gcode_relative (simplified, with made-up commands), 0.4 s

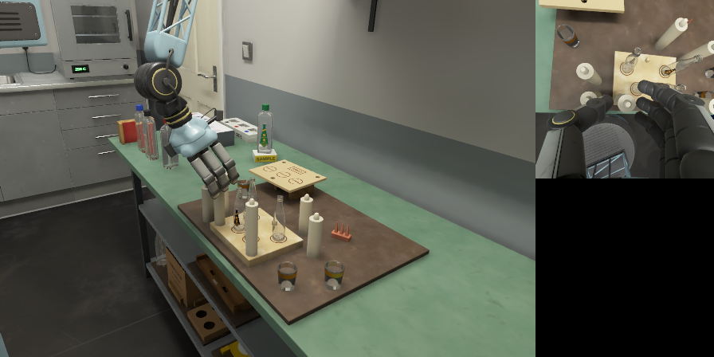R 460 -242 159, 35 -25 -90, -36 -92 12, 37, tips 0 -31 175, 30 29 178, 0 30 178, -30 29 178. Base. Camera -187 -835 550, 76 51 -40, 57 -82 2

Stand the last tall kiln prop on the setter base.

G91 G1 X-5.0 Y5.8 Z44.3 A0.4 B0.6 C7.5 S40.2
M100 (thumb) 0.0 -2.5 1.1
M100 (middle) 0.0 1.3 0.0
M100 (ring) 0.0 1.1 -0.1
